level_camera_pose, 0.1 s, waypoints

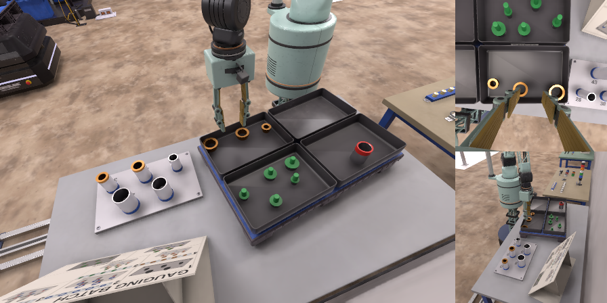R -20 496 551, -2 100 -1, -94 -2 -33, 63. Base. Camera 666, -6 77 64, 100 7 0
R495624388498600499406498467063 B500500500

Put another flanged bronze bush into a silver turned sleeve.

R502626390500600500406500467063 B499500500
